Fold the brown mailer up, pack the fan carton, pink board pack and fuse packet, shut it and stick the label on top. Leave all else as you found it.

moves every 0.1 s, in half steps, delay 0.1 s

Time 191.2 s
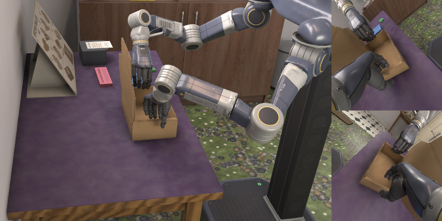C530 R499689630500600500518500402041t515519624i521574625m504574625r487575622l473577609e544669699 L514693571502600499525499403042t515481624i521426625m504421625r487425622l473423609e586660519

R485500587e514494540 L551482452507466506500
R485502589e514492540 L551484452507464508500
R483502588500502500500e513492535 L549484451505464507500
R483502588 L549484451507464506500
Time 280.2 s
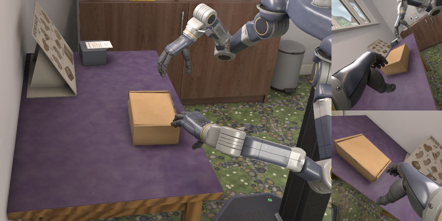C530 R528680637501600491407498463089t515495624i521599626m504599626r488600621l473598606e586681699 L537686537474584547547554430067t515494624i521412625m504413626r488412622l473410609e632684492

R536496593496480518500 L565488441492470490500
R536496593498480518500 L563488441492470490500e572496508
R536496594498480518500e561538457 L563488441490470489500e570492510
R536496594498480518500e528544443 L563488441490470489500e567492513
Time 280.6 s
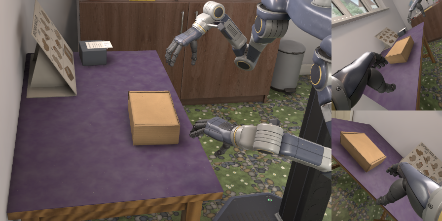C530 R535679657489599487415484450089t515495624i521599626m504599626r488600621l473598606e610689697 L551684523470589535566546440067t515494624i521412625m504413626r488412622l473410609e650684494

R533498588498482516500e505534452 L563488443492470490500e561496520
R520500554500488508500e497514477 L563488443492470490500e539514534
R508500518 L563486443492470490500e516532545
L563488441492470490500e498538545
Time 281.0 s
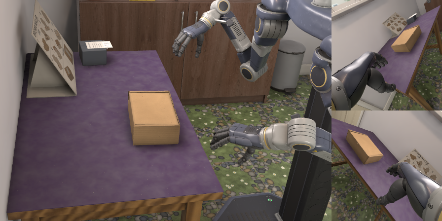C530 R541678674479596483424473441089t515495624i521598626m504599626r488600621l473598606e614696688 L565681510470593522581537455067t515494624i521412625m504413626r488412622l473410609e662685499

L563488441492470490500e489534539
R502500500500500500500 L563488441492470490500e483528531
L558490446492472492500e479520522
L536494467495484495500e486512509
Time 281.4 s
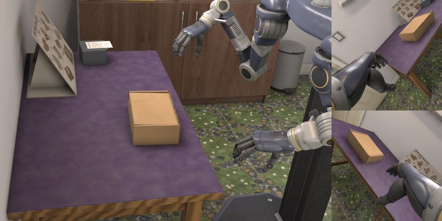C530 R541678674479597484424474440089t515495624i521598626m504599626r488600621l473598606e613696688 L578679496472596510592529473067t515494624i521412625m504413626r488412622l473410609e661692508

L513498489e492502500
L500500498499500498500
R500500500
hold
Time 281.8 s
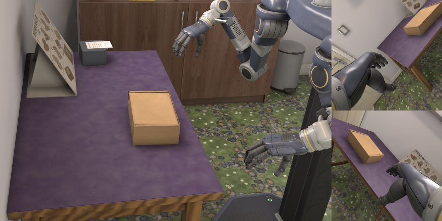C530 R541678674479597484424474440089t515495624i521598626m504599626r488600621l473598606e613696688 L583678492474596506594526480067t515494624i521412625m504413626r488412622l473410609e659694510

B501500500
B509498499
B523496498
L496500501 B537493496
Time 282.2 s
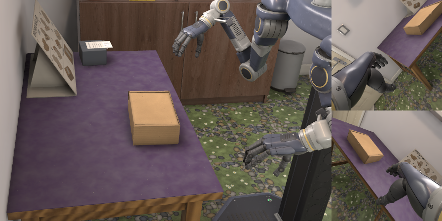C530 R540678674479596484424474441089t515495624i521598626m504599626r488600621l473598606e612696688 L582678492474596505594526480067t515494624i521412625m504413626r488412622l473410609e657694510

B546491495
B548490494
B543492495
B531494497
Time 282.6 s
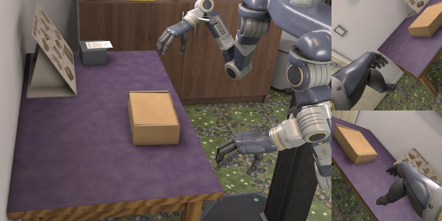C530 R521679675479597484423474442089t515495624i521598626m504599626r488600621l473598606e595696688 L561678492475597506594526478067t515494624i521412625m504413626r488412622l473410609e637694509

B515497499
hold
hold
hold
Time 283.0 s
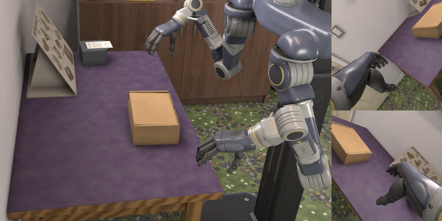C530 R513678675479597484423474442089t515495624i521598626m504599626r488600621l473598606e587696688 L552678492475597506594526478067t515494624i521412625m504413626r488412622l473410609e628694509

hold
hold
hold
hold
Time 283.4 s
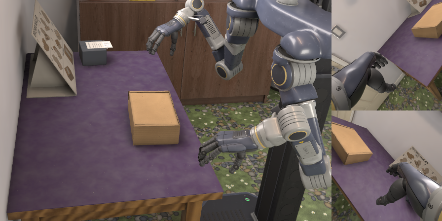C530 R514678675479597484423474442089t515495624i521598626m504599626r488600621l473598606e587696688 L552678492475597506594526478067t515494624i521412625m504413626r488412622l473410609e629694508

hold
hold
R480502537496506509500t500503500i500498500m500498500r500497500l500497501e491506492
R460504575490512518500t500511500i500490500m500490500r500489500l500490503e484508487
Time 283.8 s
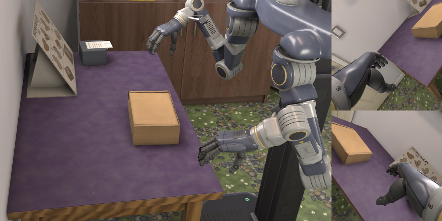C530 R514678675479597484423474442089t515495624i521598626m504599626r488600621l473598606e587696688 L552678492475597506594526478067t515494624i521412625m504413626r488412622l473410609e628694508

R452506590489514522500t500512500i500489500m500489500r500487500l500488503e485504493
R452504590489514522500t500512500i500490500m500489500r500488500l499488501e478502495
R453504588489514522500t500512500i500490500m500488500r500488500e478498499
R453504586491514523500t500511500i500490500m500488500r500488500l499496498
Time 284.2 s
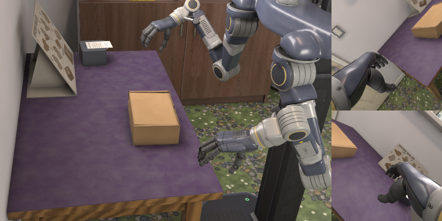C530 R504679693464591479423458452065t515507624i521587626m504587626r488586621l473582611e583697686 L552678492475597506594526478067t515494624i521412625m504413626r488412622l473410609e628694508

R453506588491514523500t500510500i500489500m500488500r500488500l500493499
R453506588491514523500t500510500i500487500m500488500r500490500l500492500
R451504588491514523500t500509500i500494500m500494500r500495500l500495500
R451504586489514522500t500503500i500495500m500496500r500497500l500497500
